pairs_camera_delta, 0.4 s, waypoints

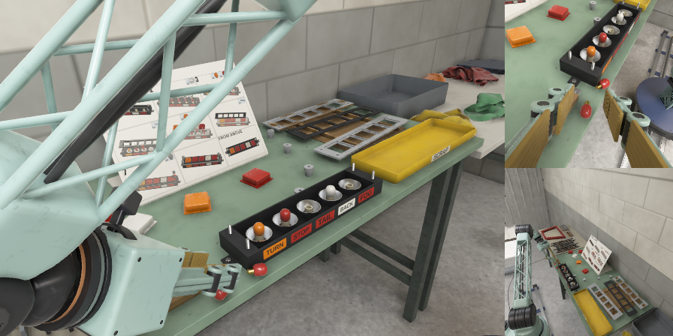R -61 152 521, 41 24 88, 87 19 -46, 50. Base. Camera 444, -5 -88 -46

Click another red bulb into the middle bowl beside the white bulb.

position x=+0 y=+3 z=+1 rotation rx=+0.2 ry=-0.4 rz=+0.1 | base forward=+0 left=+0 turn_left=+0.0
